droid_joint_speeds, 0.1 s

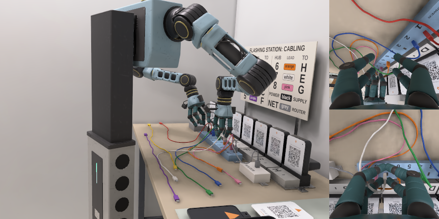R joints 33 46 -70 115 47 -85 -2, 346 -155 92, -1 0 -100, 41 91 0, 0, tips 19 -1 128, 19 8 128, -19 11 130, -19 -7 130. L joints 43 37 -80 108 57 -55 -107, 368 -5 113, 4 -49 -87, 100 10 0, 39, tips 18 27 131, 19 -28 131, -19 -27 131, -19 27 131. Torso joints 840. Base. Camera -546 -959 407, 58 80 -18, 81 -58 3

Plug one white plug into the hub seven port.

[0.00, -0.03, -0.01, -0.08, -0.01, 0.04, -0.03, 1.00, 0.000, 0.000, 0.000, 0.000, 0.000, 0.000, 0.000, 0.000, 0.000, 0.000, 0.000, 0.000, 0.00, 0.00, 0.00, 0.00, 0.00, 0.00, 0.00, 0.65, 0.000, 0.000, 0.000, 0.000, 0.000, 0.000, 0.000, 0.000, 0.000, 0.000, 0.000, 0.000, 0.000, 0.000, 0.000, 0.00]
